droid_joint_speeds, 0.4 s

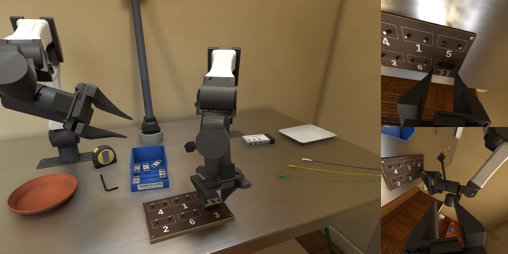R joints 5 5 100 35 27 13, 398 -114 230, 21 92 -34, -42 40 81, 37. L joints 30 44 60 64 97 29, 466 67 44, 24 1 -97, 0 100 1, 49. Camera 854 -126 407, -87 31 -38, 33 94 0

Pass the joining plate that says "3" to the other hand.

[0.00, 0.00, 0.00, 0.00, 0.00, 0.00, 0.50, 0.00, 0.08, 0.00, 0.00, 0.01, 0.00, 0.40]
